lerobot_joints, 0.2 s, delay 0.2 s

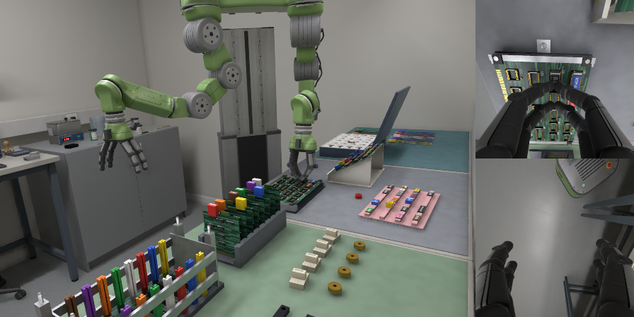R joints 65 -30 74 69 121 147 0, 227 -519 141, 0 0 -100, 57 82 0, 126, tips 18 -74 147, 18 74 147, -18 74 147, -18 -74 147. L joints -25 -34 25 117 139 124 27, 300 81 52, 10 -10 -99, 72 70 0, 0, tips 18 6 147, 18 -8 147, -18 -7 147, -18 7 147. Torso joints 820. Base. Camera 1348 -353 425, -95 19 -26, 21 98 -6
{"right_j1.pos": 65.3, "right_j2.pos": -30.3, "right_j3.pos": 73.7, "right_j4.pos": 68.5, "right_j5.pos": 120.8, "right_j6.pos": 146.7, "right_j7.pos": 0.4, "right_grip.pos": 100, "right_thumb_x.pos": 18.4, "right_thumb_y.pos": -73.8, "right_thumb_z.pos": 146.7, "right_index_x.pos": 18.4, "right_index_y.pos": 73.7, "right_index_z.pos": 146.7, "right_middle_x.pos": -18.4, "right_middle_y.pos": 73.7, "right_middle_z.pos": 146.7, "right_ring_x.pos": -18.4, "right_ring_y.pos": -73.7, "right_ring_z.pos": 146.7, "left_j1.pos": -25.0, "left_j2.pos": -34.5, "left_j3.pos": 25.3, "left_j4.pos": 116.5, "left_j5.pos": 139.4, "left_j6.pos": 124.3, "left_j7.pos": 26.5, "left_grip.pos": 0, "left_thumb_x.pos": 18.1, "left_thumb_y.pos": 5.5, "left_thumb_z.pos": 147.5, "left_index_x.pos": 18.4, "left_index_y.pos": -8.0, "left_index_z.pos": 147.5, "left_middle_x.pos": -18.4, "left_middle_y.pos": -6.9, "left_middle_z.pos": 147.4, "left_ring_x.pos": -18.4, "left_ring_y.pos": 6.8, "left_ring_z.pos": 147.4, "t1.pos": 820.1, "forward.pos": 0.0, "left.pos": 0.0, "turn_left.pos": 0.0}

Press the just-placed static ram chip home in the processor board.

{"right_j1.pos": 65.2, "right_j2.pos": -30.2, "right_j3.pos": 73.8, "right_j4.pos": 68.4, "right_j5.pos": 120.7, "right_j6.pos": 146.7, "right_j7.pos": 0.5, "right_grip.pos": 100, "right_thumb_x.pos": 18.4, "right_thumb_y.pos": -73.8, "right_thumb_z.pos": 146.7, "right_index_x.pos": 18.4, "right_index_y.pos": 73.6, "right_index_z.pos": 146.7, "right_middle_x.pos": -18.4, "right_middle_y.pos": 73.6, "right_middle_z.pos": 146.7, "right_ring_x.pos": -18.4, "right_ring_y.pos": -73.6, "right_ring_z.pos": 146.7, "left_j1.pos": -24.9, "left_j2.pos": -33.8, "left_j3.pos": 23.3, "left_j4.pos": 115.6, "left_j5.pos": 141.5, "left_j6.pos": 120.7, "left_j7.pos": 28.4, "left_grip.pos": 0, "left_thumb_x.pos": 18.1, "left_thumb_y.pos": -0.5, "left_thumb_z.pos": 144.4, "left_index_x.pos": 18.4, "left_index_y.pos": 0.0, "left_index_z.pos": 143.3, "left_middle_x.pos": -18.4, "left_middle_y.pos": 1.8, "left_middle_z.pos": 143.3, "left_ring_x.pos": -18.4, "left_ring_y.pos": -1.0, "left_ring_z.pos": 143.8, "t1.pos": 819.5, "forward.pos": 0.0, "left.pos": -0.1, "turn_left.pos": 0.0}
